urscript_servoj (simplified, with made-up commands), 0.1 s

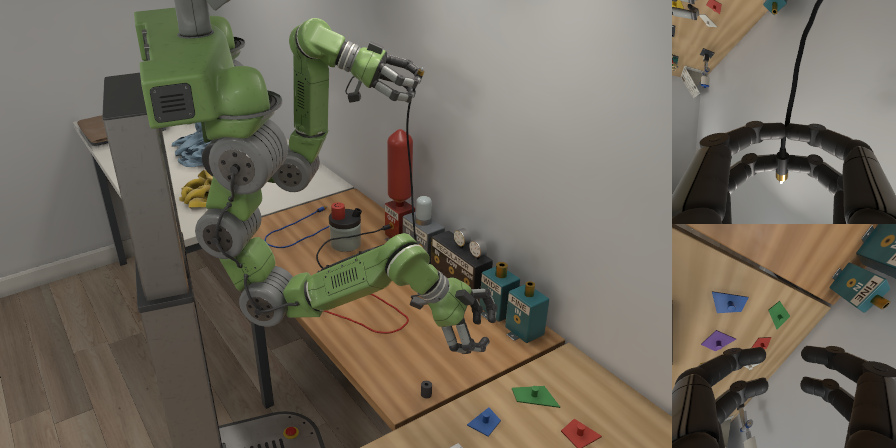R joints 33 -22 33 111 46 -101 -41, 477 -385 193, 64 -12 -76, 60 70 39, 34, tips 18 -25 131, 18 25 131, -18 25 131, -18 -25 131. L joints -31 -1 73 104 126 139 37, 476 -36 584, 80 -46 -38, 50 87 0, 0, tips 18 8 129, 18 -6 130, -18 -13 129, -18 10 128. Torso joints 742. Base. Camera -49 -1303 1061, 22 83 -51, 96 -28 -5
right: servoj([0.5835, -0.3784, 0.5702, 1.9393, 0.7984, -1.7677, -0.7082])
right: rq_move(187)
right: set_thumb([0.018, -0.025, 0.131])
right: set_index([0.018, 0.025, 0.131])
right: set_middle([-0.018, 0.025, 0.131])
right: set_ring([-0.018, -0.025, 0.131])
left: servoj([-0.5449, -0.0229, 1.2656, 1.8235, 2.1940, 2.4183, 0.6443])
left: rq_move(255)
left: set_thumb([0.018, 0.008, 0.129])
left: set_index([0.018, -0.006, 0.130])
left: set_middle([-0.018, -0.013, 0.129])
left: set_ring([-0.018, 0.010, 0.128])
set_torso([0.742])
set_base([0.000, 0.000, 0.0000])

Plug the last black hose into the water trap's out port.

right: set_index([0.018, 0.025, 0.130])
right: set_middle([-0.018, 0.025, 0.130])
right: set_ring([-0.018, -0.025, 0.130])
left: rq_move(254)
left: set_thumb([0.018, -0.013, 0.112])
left: set_index([0.018, 0.025, 0.101])
left: set_middle([-0.018, 0.018, 0.104])
left: set_ring([-0.018, -0.020, 0.104])
set_base([0.000, 0.000, -0.0001])
